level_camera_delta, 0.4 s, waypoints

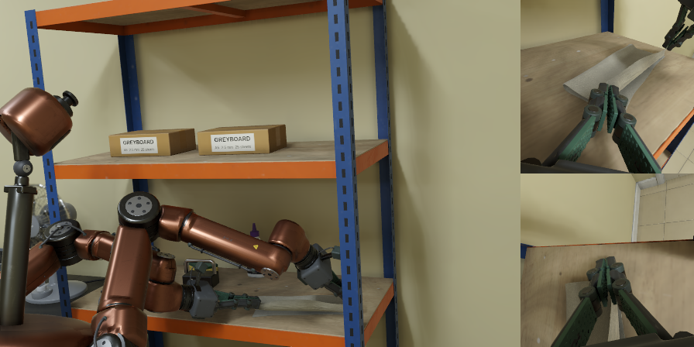R 199 564 1485, 61 74 29, -4 40 -92, 1. L -61 571 1542, 86 28 43, 37 25 -90, 2. Camera 603, -1 14 99, 100 7 0

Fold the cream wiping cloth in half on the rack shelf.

R511437550520481490499 L506447539502489499498
